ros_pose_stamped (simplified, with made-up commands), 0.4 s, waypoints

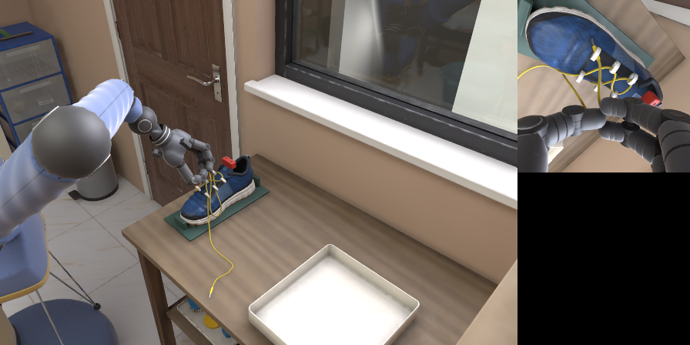R 680 -200 171, 60 -6 -80, 56 75 36, 0, tips 0 -9 157, 15 4 159, -15 5 159. Base. Camera 374 -1256 961, 33 74 -59, 91 -42 -2
pose: {position: {x: 0.6800, y: -0.2001, z: 0.1707}, orientation: {x: 0.343, y: 0.885, z: 0.083, w: 0.304}}
gripper: {position: 0.0000}
thumb: {thumb_x: 0.0000, thumb_y: -0.0088, thumb_z: 0.1573}
index: {index_x: 0.0152, index_y: 0.0045, index_z: 0.1589}
middle: {middle_x: -0.0152, middle_y: 0.0048, middle_z: 0.1589}
base: {forward: 0.0000, left: 0.0000, turn_left: 0.000}

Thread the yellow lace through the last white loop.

pose: {position: {x: 0.6869, y: -0.2111, z: 0.1572}, orientation: {x: 0.340, y: 0.887, z: 0.078, w: 0.303}}
thumb: {thumb_x: 0.0000, thumb_y: -0.0039, thumb_z: 0.1542}
index: {index_x: 0.0152, index_y: 0.0006, index_z: 0.1567}
middle: {middle_x: -0.0152, middle_y: 0.0009, middle_z: 0.1567}
base: {forward: 0.0000, left: 0.0000, turn_left: 0.001}
